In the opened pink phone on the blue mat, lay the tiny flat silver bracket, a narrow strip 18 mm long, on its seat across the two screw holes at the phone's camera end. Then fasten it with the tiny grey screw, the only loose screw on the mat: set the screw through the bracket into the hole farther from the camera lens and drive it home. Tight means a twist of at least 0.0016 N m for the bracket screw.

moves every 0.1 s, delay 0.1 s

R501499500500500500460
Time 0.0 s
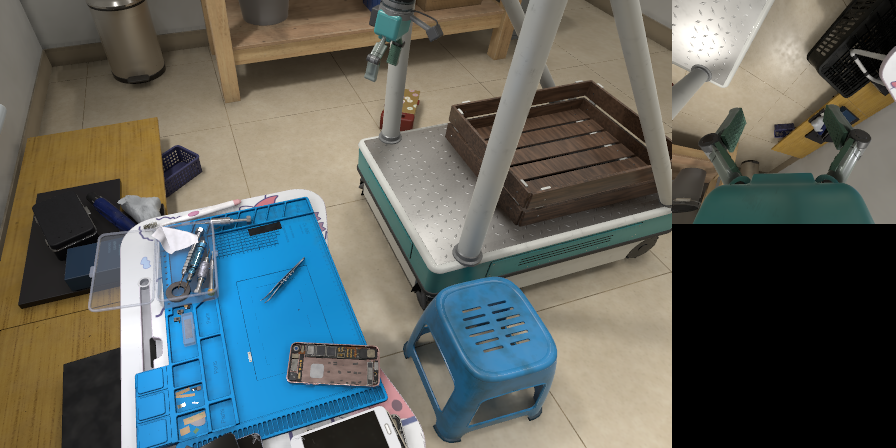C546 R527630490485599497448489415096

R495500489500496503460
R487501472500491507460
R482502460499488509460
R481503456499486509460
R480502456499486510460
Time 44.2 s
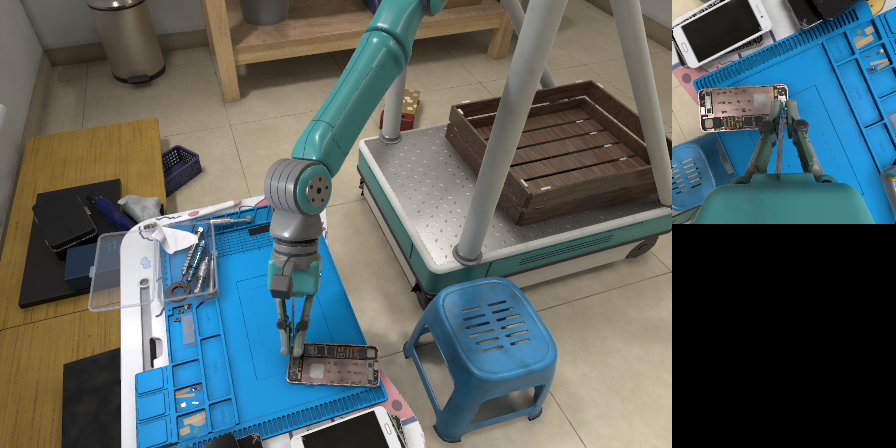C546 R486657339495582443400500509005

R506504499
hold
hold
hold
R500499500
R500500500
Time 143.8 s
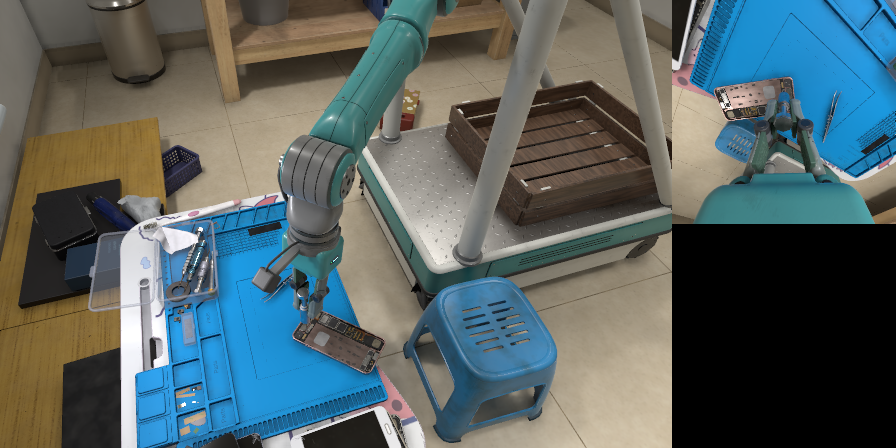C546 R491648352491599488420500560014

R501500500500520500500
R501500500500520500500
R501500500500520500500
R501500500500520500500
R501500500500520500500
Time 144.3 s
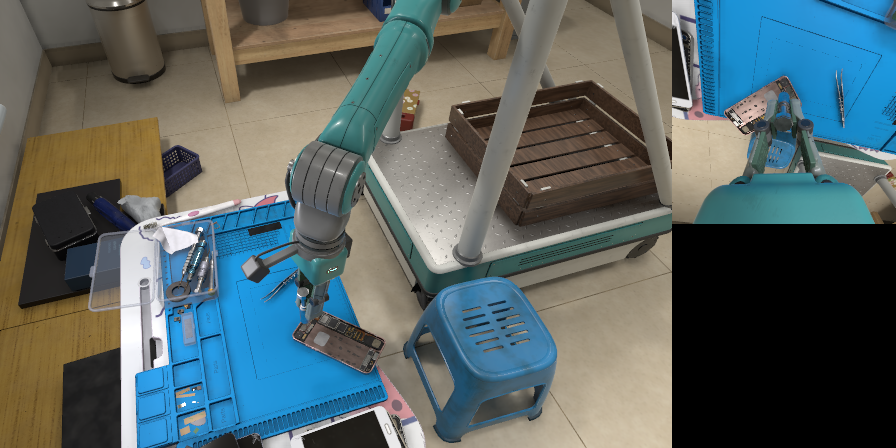C546 R491648351487599493447500585014

R501500500500520500500
R501500500499520500500
R501500500499519500500
R501500499500519500500
R500500499500520500500
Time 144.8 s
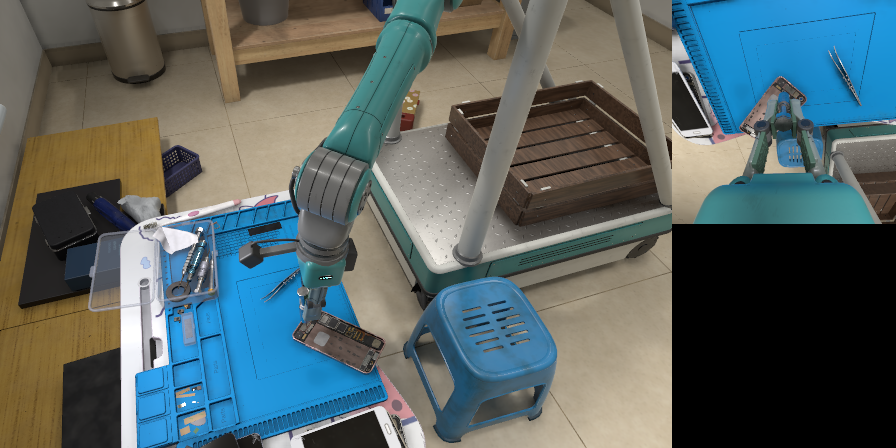C546 R492648351485599497481500598014

R500500500500520500500
R500500500500520500500
R500500500500520500500
R500500500500520500500
R500500500500520501500
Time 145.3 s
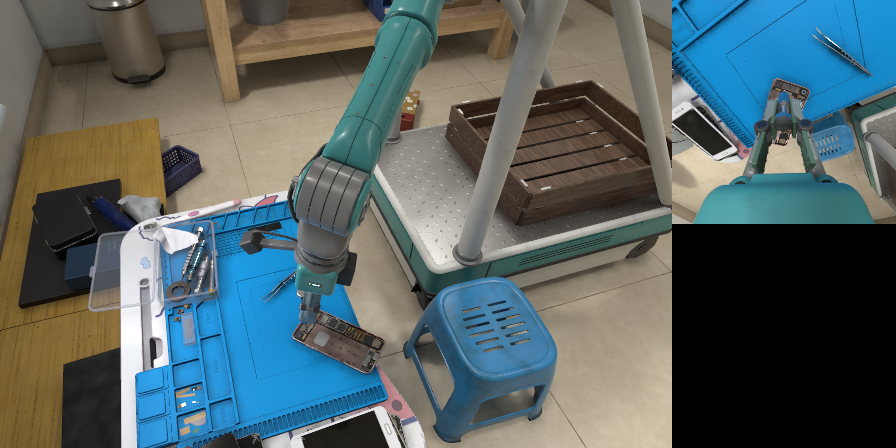C546 R491648350486599503518500598014

R500500500500518501500
R500500501499511500500
R501499501499504500500
R501499501500501500500
hold
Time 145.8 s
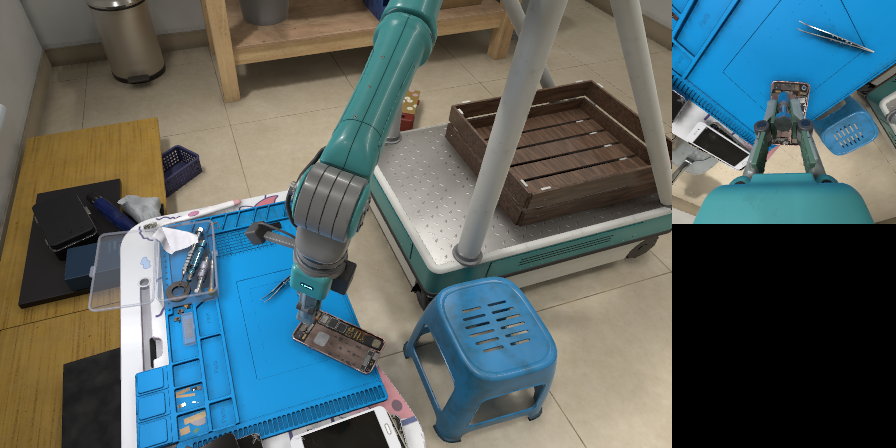C546 R491648350486599506539500592014

hold
R501497501
R501495502500497499500
R501495502500479500500
R501497503499461500500
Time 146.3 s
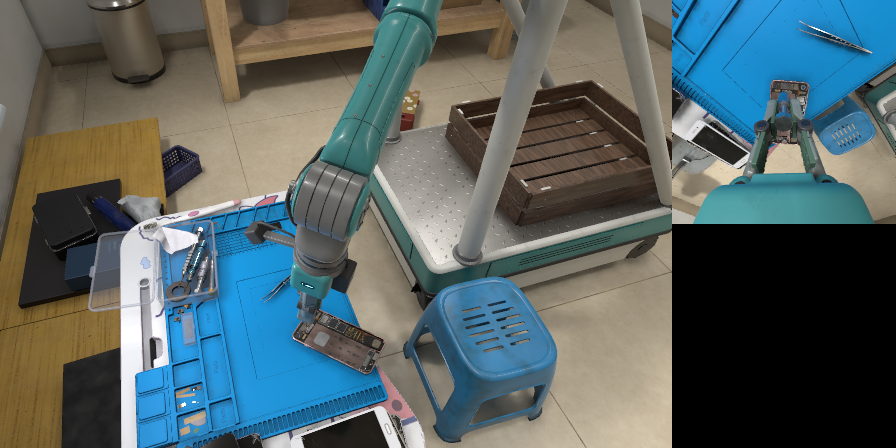C546 R491647350486599505533499594014

R501498503499453500500
R500498504500451500500
R500499504500451500500
R499499504500451500500
R499499503500451500500
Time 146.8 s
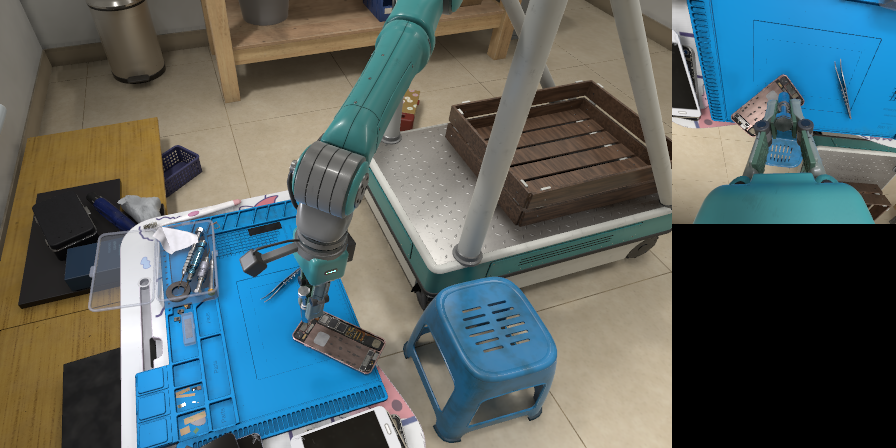C546 R492647351488599493448500585014

R498498502500451500500
R498498502500451500500
R497498502500451500500
R498499501500451500500
R497498501500451500500
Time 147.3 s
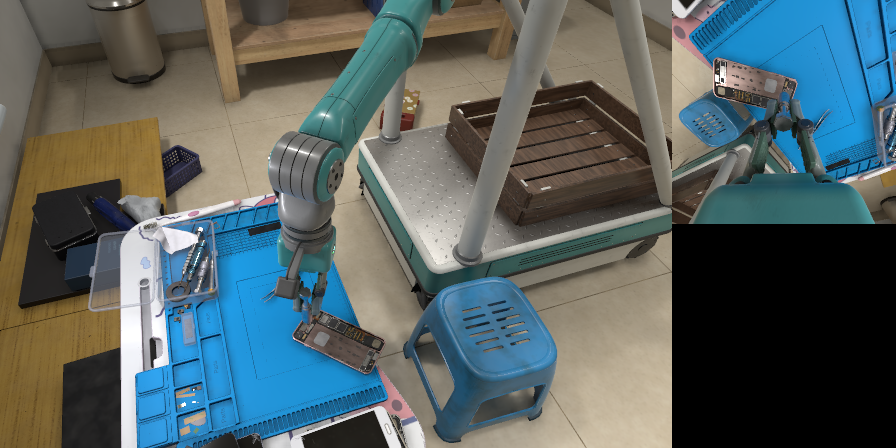C546 R490647352499599486400500509014

R497498500500451500500
R498498499500451500500
R498498499500451500500
R498498499500454500500
R499498499500471500500
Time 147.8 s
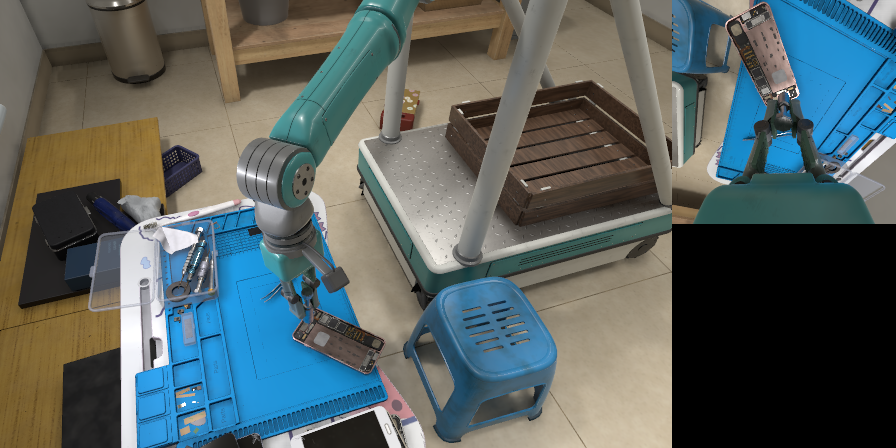C546 R489648351511599490432500427014

R500498500
R499499501499498500500
R499499502
R499499502500500500500
R500498501
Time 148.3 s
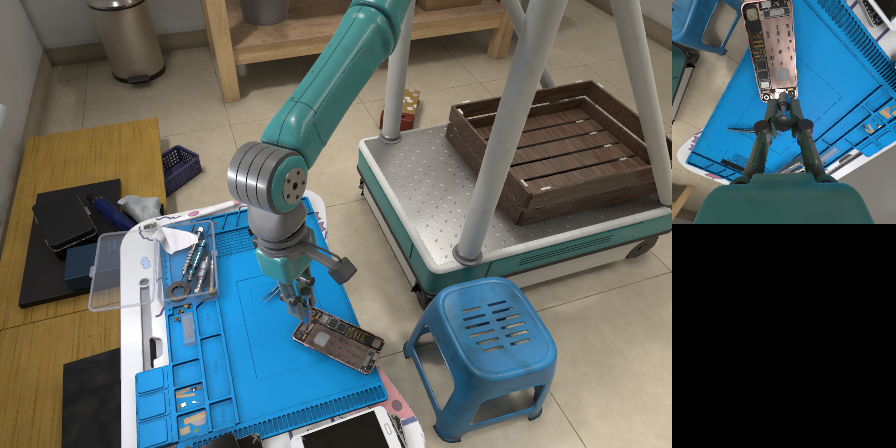C546 R488648351512599492446500416014

hold
hold
R501499500
hold
R501499500
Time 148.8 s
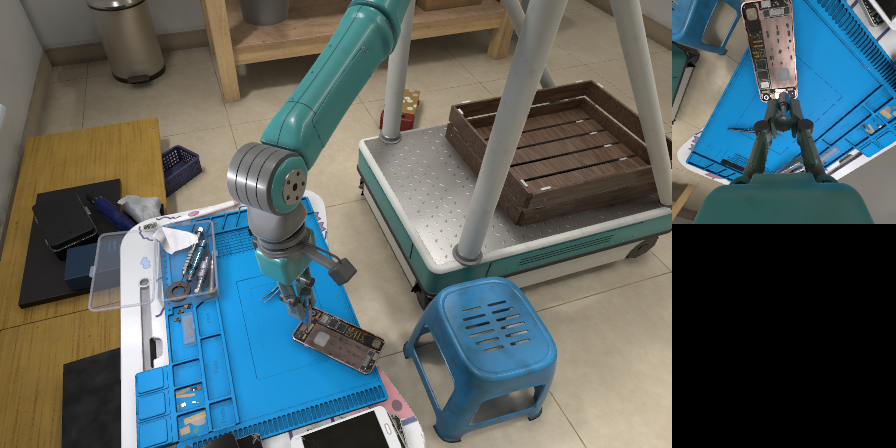C546 R488648351512599492446500416014

R501500501
hold
hold
hold
hold
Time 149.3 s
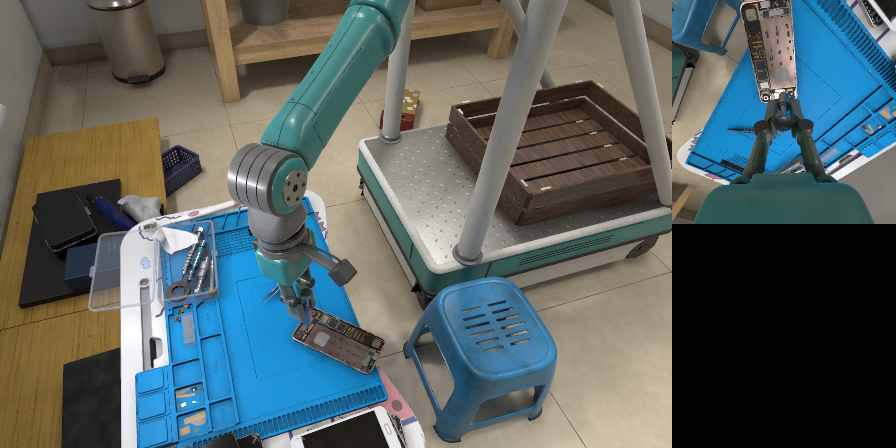C546 R488648351512599492446500416014

hold
R501500502500501500500
R501500502500508500500
R501500502500516500500
R502500502500519500500
R502500502500520501500
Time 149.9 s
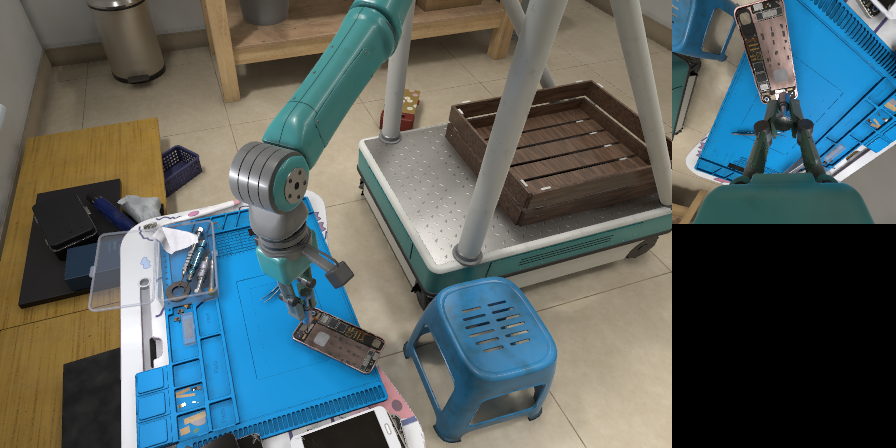C546 R488648351512599491439500421014

R502500502500520501500
R502500502500520500500
R502500502500520500500
R502500502500520500500
R502500502500520500500
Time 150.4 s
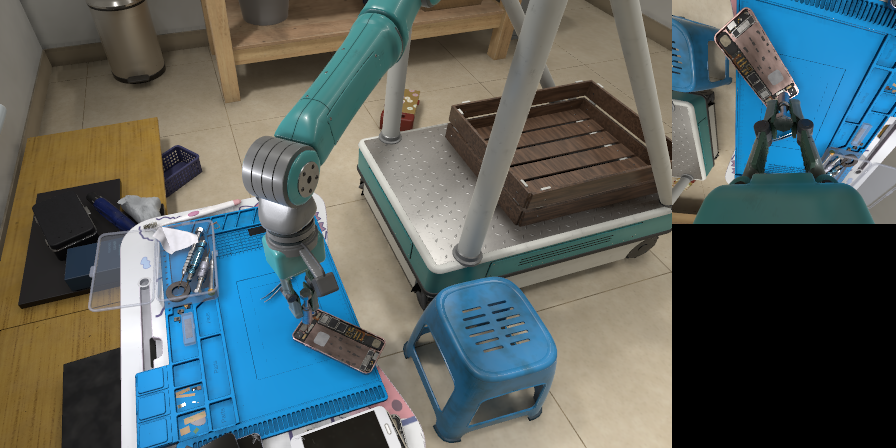C546 R489648352507599487413499451014

R502500501500520499500
R502500501500520499500
R502500501500520500500
R502500501500520500500
R502500501500520500500
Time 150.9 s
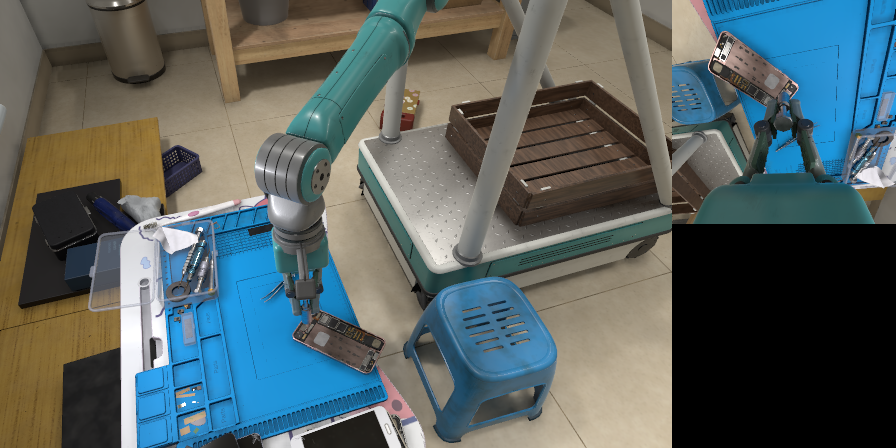C546 R490648352502599485401500486014

R502500501500519500500
R502500501500519500500
R502500501500520500500
R502500501501520500500
R502500500501520500500
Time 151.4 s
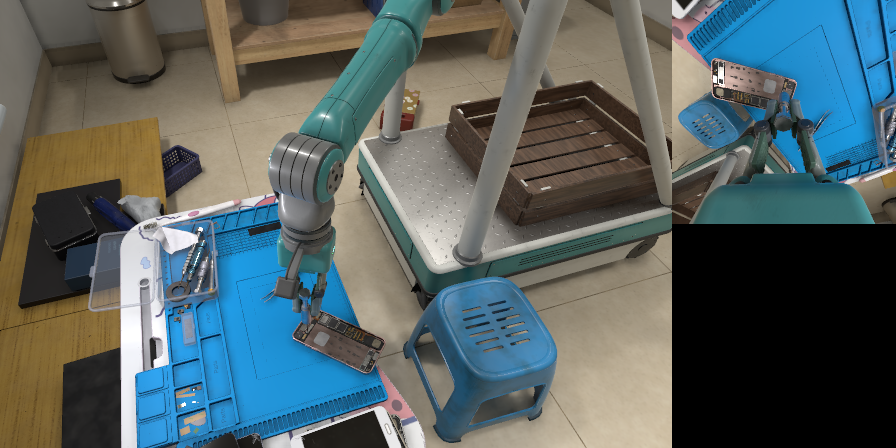C546 R490648352496599485403500523014

R502500500500519500500
R501500501500512500500
hold
hold
hold
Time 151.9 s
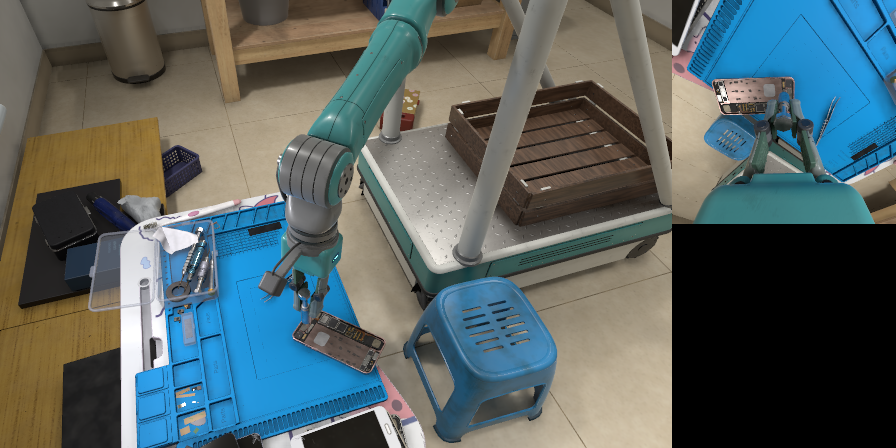C546 R491648352493599487411500546014

R501500500500508500500
R502500500500517500500
R502500500500520500500
R501500500500520500500
R501500500500520499500
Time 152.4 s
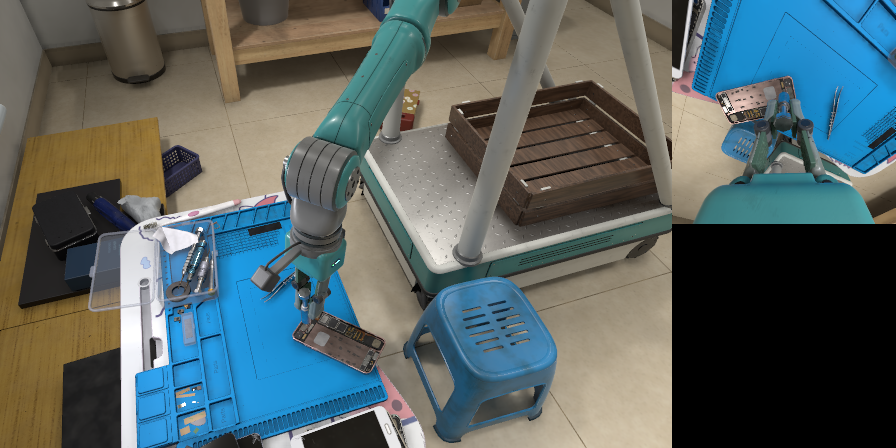C546 R491648352490599489425500566014

R501500500500520500500
R502500500500520500500
R501500500500520500500
R501500499500520500500
R501500499500520500500
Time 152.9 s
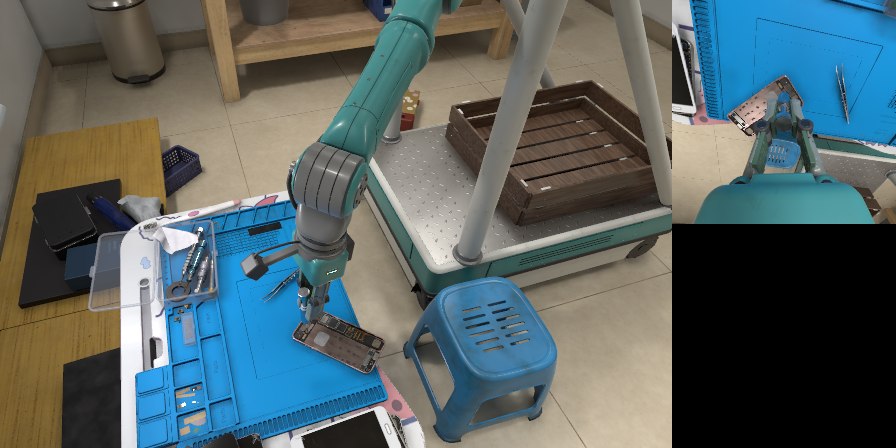C546 R492648351487599493454500589014

R501500500500519500500
R501500500500519500500
R501500500500520500500
R501500500500520500500
R500500500499520500500
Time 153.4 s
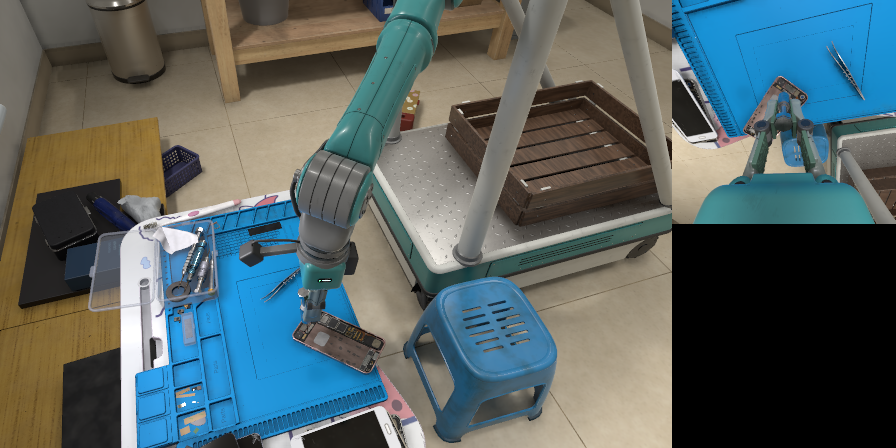C546 R492648350485599499488499599014

R500500500500520500500
R500500499500520500500
R500500499500520500500
R500499500499520500500
R501499500499519500500
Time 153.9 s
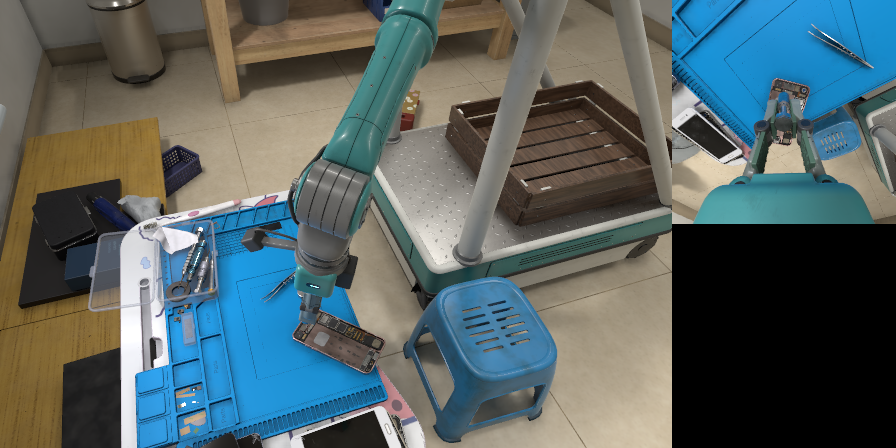C546 R492648350486599504522499598014

R501500500500512500500
hold
hold
hold
R501497501
R501496501500497500500
